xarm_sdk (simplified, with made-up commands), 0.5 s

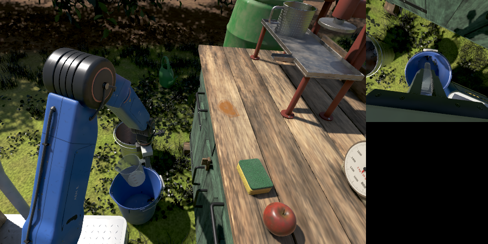R 497 477 425, 5 2 -100, 27 -96 -1, 22. Camera 572 -263 1392, 8 74 -67, 100 -3 9
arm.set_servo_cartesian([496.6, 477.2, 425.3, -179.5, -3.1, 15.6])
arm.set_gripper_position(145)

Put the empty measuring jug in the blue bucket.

arm.set_servo_cartesian([498.8, 462.0, 417.7, -180.0, -0.3, 15.6])
arm.set_gripper_position(0)
